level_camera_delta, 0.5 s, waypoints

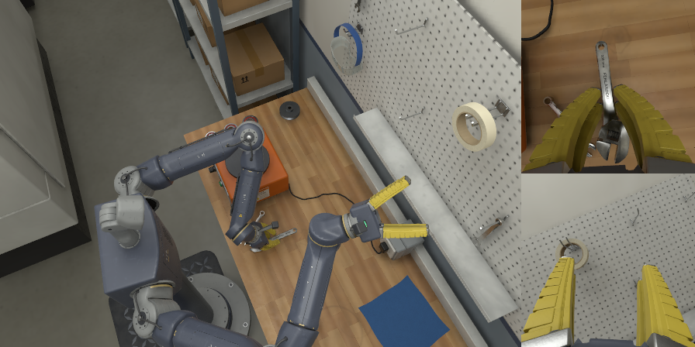R 303 964 426, 90 -41 13, 34 50 -80, 99. L -71 1677 609, 47 86 18, 36 -1 -93, 19. Camera 1739, -6 88 48, 100 7 0

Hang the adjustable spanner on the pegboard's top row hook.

R500500500500500500499 L559303523508498480482
